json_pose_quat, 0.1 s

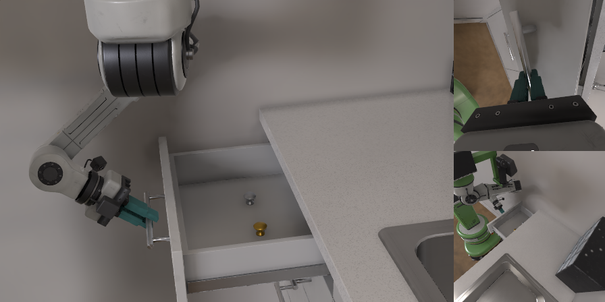R 302 252 35, 79 -1 -62, 62 0 79, 12. Camera 333 -888 761, 10 88 -46, 99 -14 -5
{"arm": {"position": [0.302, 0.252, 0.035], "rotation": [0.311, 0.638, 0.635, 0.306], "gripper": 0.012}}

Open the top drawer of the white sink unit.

{"arm": {"rotation": [0.306, 0.637, 0.638, 0.305], "gripper": 0.030}}
